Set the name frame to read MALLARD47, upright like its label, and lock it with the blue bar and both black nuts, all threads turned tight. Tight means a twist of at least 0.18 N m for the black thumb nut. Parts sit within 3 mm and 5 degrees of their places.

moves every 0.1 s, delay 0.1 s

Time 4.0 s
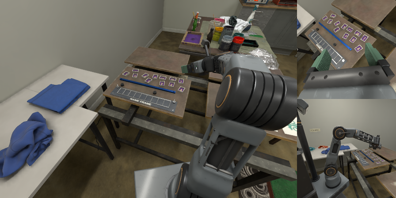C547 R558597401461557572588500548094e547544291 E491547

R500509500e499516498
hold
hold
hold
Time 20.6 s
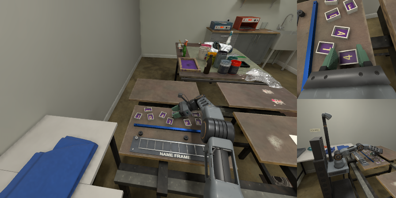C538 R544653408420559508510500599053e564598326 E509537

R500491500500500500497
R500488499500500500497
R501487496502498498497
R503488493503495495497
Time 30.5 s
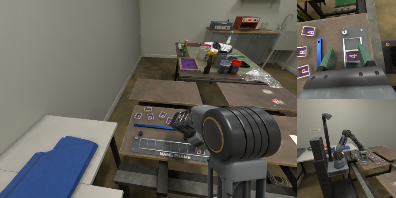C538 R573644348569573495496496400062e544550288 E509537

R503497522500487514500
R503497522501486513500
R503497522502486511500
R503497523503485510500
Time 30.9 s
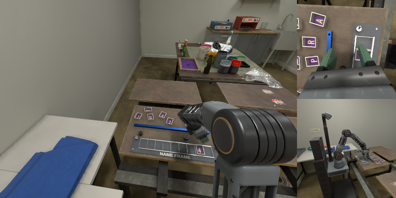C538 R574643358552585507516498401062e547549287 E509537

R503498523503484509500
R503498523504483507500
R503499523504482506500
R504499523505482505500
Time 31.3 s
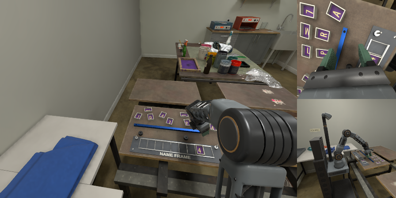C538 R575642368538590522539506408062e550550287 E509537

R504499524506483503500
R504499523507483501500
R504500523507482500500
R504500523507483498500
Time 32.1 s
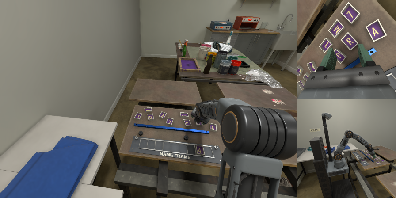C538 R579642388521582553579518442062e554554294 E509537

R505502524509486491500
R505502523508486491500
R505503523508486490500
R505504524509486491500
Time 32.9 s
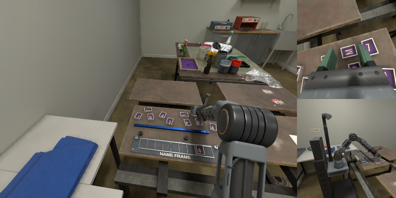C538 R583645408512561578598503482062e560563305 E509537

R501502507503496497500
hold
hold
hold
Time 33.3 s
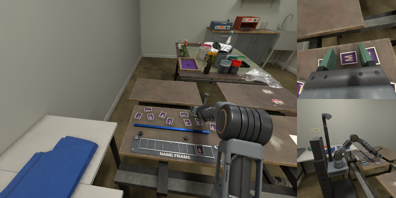C538 R583646411510557581599500488062e560565306 E509537

hold
R501504500
R501508500
R500511500500499500500
R500512500
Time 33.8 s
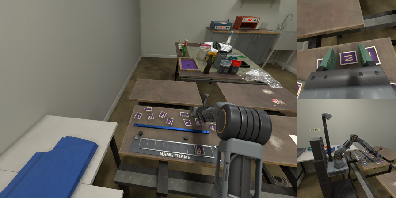C538 R584648411510558581599500488062e561566308 E509537

R500511500
R500508500
R499504500
hold
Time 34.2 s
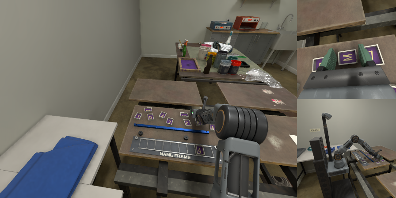C538 R584653411510558581599500489062e561568309 E509537

R500500500
R500500500500500500497
hold
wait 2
R501500500500500500497
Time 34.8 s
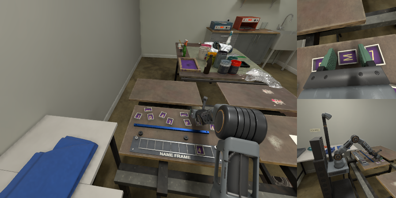C538 R583653411509557581599500489059e561568309 E509537

R501500500500500500497
hold
R500500500500500500497
hold
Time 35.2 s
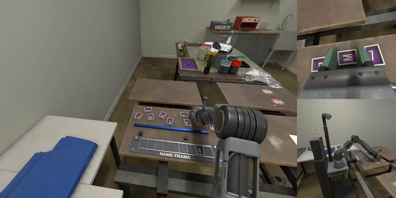C538 R584653411509557581599500489053e561568309 E509537

R500500500500500500497
hold
R500500500500500500497
R500500500500500500497
R500500500500500500497
R500500500500500500497
R500500500500500500497
R500500500500500500497
R500499500500500500497
R500497500500500500497
R500494500500500500497
R500491500500500500497
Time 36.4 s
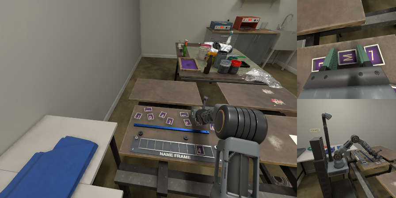C538 R584652411510557581599500489053e561567309 E509537

R499488499500501500497
R494487496498503502497
R488487492495505504497
R481490487493508507497
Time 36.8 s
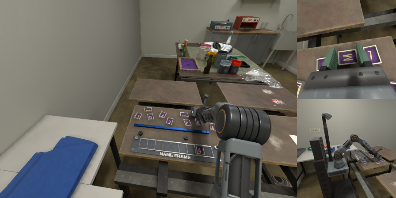C538 R582647410511559580599501486053e559563305 E509537

R475493484491510509497
R473495482490511510497
R472497481489512510497
R472498481489512510497
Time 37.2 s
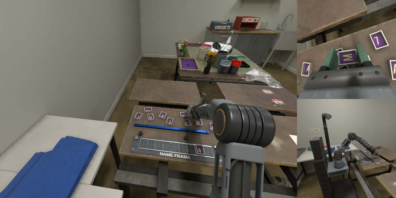C538 R572644403514571569595511470053e553558300 E509537

R471499481489511509497
R471498482489512508500
R471498481489513507500
R472499481490514506497
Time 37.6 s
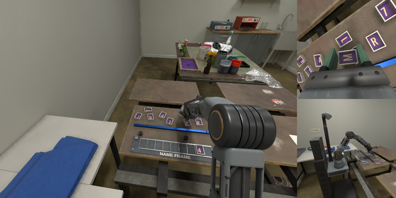C538 R559643395515583554585517451053e547555296 E509537

R472499480490514505500
R471499480490515503500
R471499480490515501500
R471500480491515499497
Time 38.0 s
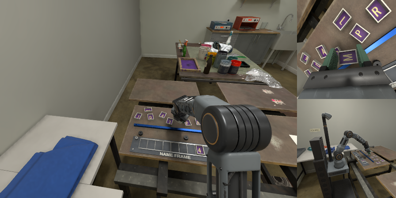C538 R547642386520590538571513431053e542554295 E509537

R471501480491516498500
R471502480492516497500
R472502480493516495497
R473501480494516493500
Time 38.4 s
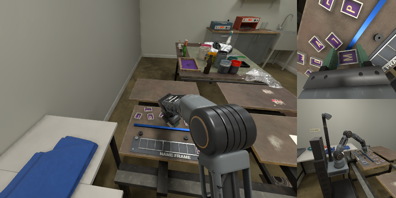C538 R534643377531593520553501415053e535555295 E509537

R473501481495516492500
R473503481496515491500
R474503481497514490500
R475503482499514489500
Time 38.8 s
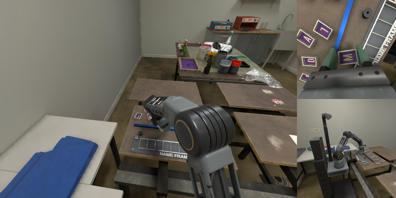C538 R522644369545589506532490406053e527559298 E509537

R475503482500514488500
R476503483501513487500
R477503484502512486497
R477503484503511486500
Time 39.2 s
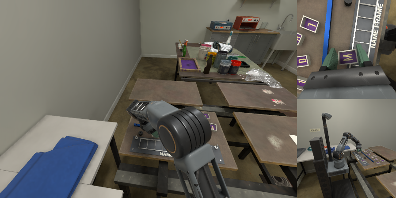C538 R512645361561579496510487401053e517565300 E509537

R477504484504510486500
R479504485506510486500
R480504486506509486500
R484504489505507488500
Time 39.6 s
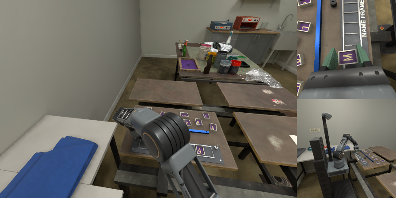C538 R502646355575565490492494400053e508572301 E509537

R488503492504504492500
R494502496502502496500
hold
hold
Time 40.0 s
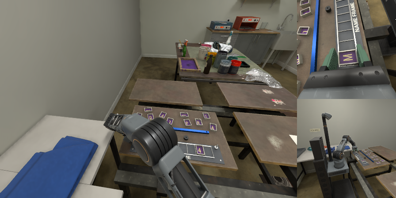C538 R498648352581557489486500401053e504576302 E509537

R501499500
hold
hold
hold
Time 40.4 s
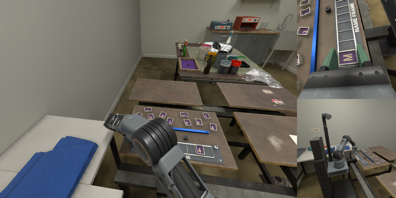C538 R498647352581557489486500401053e504575302 E509537

R500502500
R499504501
R499505501
R500506500
R500506500
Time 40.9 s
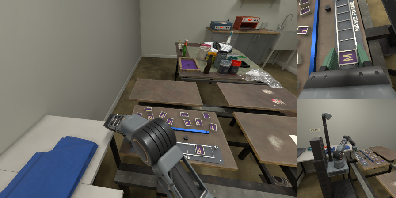C538 R498649352581557489486500401053e504577302 E509537

R500505500
R500504500
R501504500
R500503500
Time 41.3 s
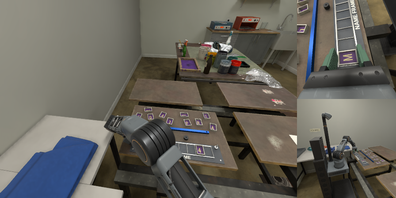C538 R498651352581557489486500401053e503578303 E509537

hold
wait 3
R501500500500500500510
R501500500500500500509
hold
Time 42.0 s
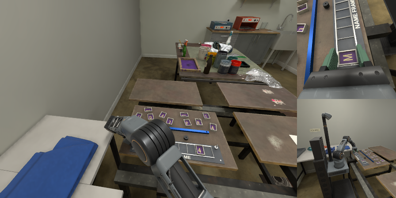C538 R498652352581557489486500401053e503578303 E509537

hold
hold
hold
hold
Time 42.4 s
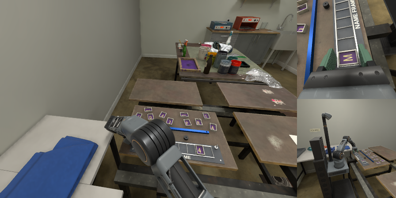C538 R498652352581557489486500401062e503578303 E509537

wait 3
R500497500
R500494500
R500490500
R501488501500500500497
R508486507
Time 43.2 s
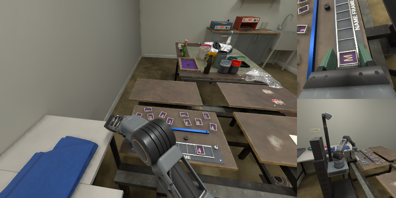C538 R498649352581557489486500401062e504576302 E509537

R517485514
R528485522
R535488528500499500497
R539491532
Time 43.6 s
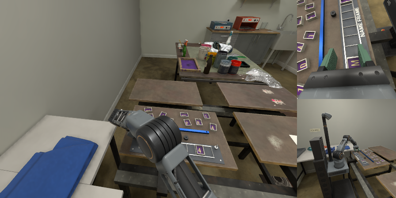C538 R509642361581557489487500401056e510574305 E509537

R540493533500499500497
R540495533
R540496532501498500497
R540498532
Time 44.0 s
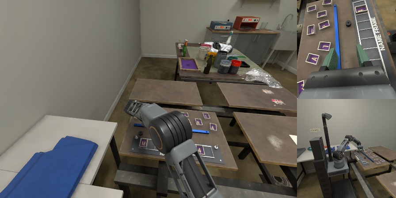C538 R524640373581557489487499401050e518575310 E509537

R540500532
R540503533500499500500
R539504533
R539506532500498500500
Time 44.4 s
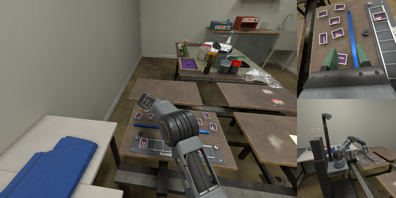C538 R541640387581558491489500401050e526581318 E509537

R539508532
R539509532
R538511532501499500500
R531511526
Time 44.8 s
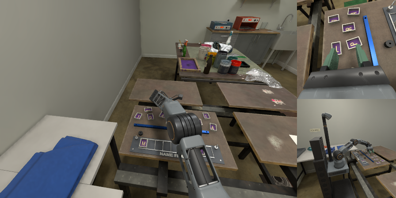C538 R558643401581558491490499401050e533594326 E509537

R521509518
R510505510500499500500
hold
hold
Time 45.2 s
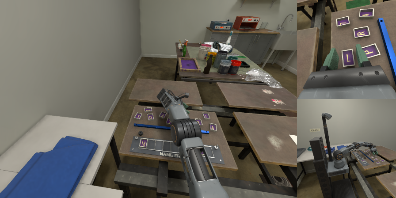C538 R567646407581558492491500400050e536602328 E509537

hold
hold
hold
R500504500
R500508500500499500500
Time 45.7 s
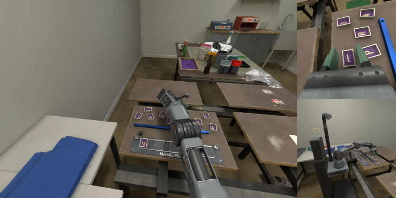C538 R566646407581558493491500400050e536602329 E509537

R500512500
R500512500
R500512500
R500509500
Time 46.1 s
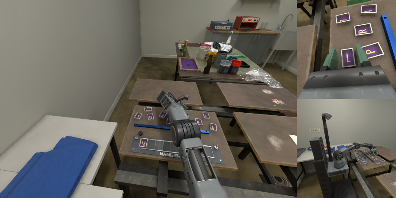C538 R566651407581558493492500400050e536604329 E509537

hold
hold
R501500500500500500497
hold
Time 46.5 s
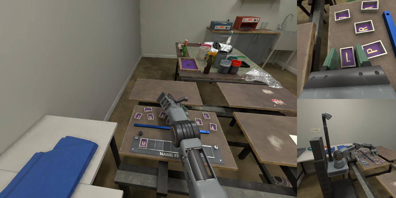C538 R566653407581558493492500400050e536604329 E509537

R500500500
R500499500500500500497
R500500500
R500500500500500500497
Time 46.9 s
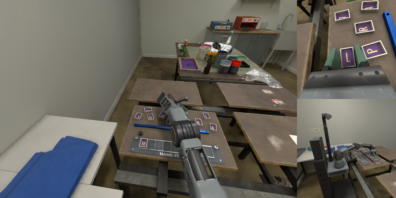C538 R566653407581558493492500400044e536604329 E509537

hold
R500500500500500500497
hold
R500500500500500500497
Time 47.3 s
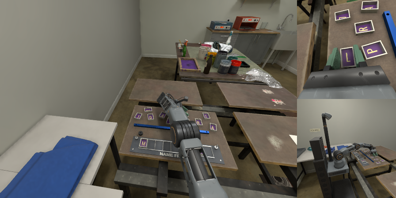C538 R566653407581558493492500400038e536604329 E509537

hold
R500500500500500500497
R500500500500500500497
R500500500500500500497
R500500500500500500497
R500500500500500500497
R500500500500500500497
R500499500500500500497
R500497500500500500497
R500494500500500500497
R500491500500500500497
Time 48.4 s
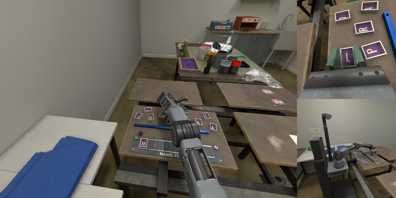C538 R566652407581558493492500400037e536604329 E509537

R500488499500499499497
R497486496498497497497
R493485492497495495497
R489487486497491493497
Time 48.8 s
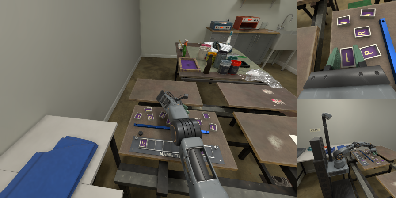C538 R564645405585553496498497400037e535597327 E509537

R487489482497487491500
R484490480497485491500
R484493481497485492500
R484494481498484494500
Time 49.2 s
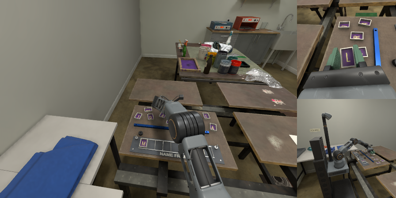C538 R558642398589543512517493402037e530581319 E509537

R483495481499483495500
R483495480499483496500
R483497481499483497500
R482498481500483498500
